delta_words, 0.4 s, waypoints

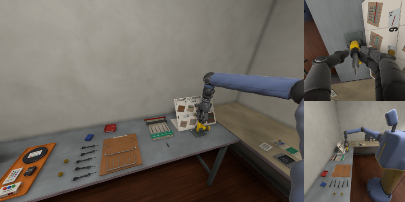R 416 572 763, 0 100 0, -2 0 100, 31, tips 0 -27 177, 15 26 178, -15 26 178. Base. Head -16 27. Camera 1522, 0 46 89, 100 0 0

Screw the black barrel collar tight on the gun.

R right 3 ccw 46 open 2t500499500i500501500m500501500 B500500500
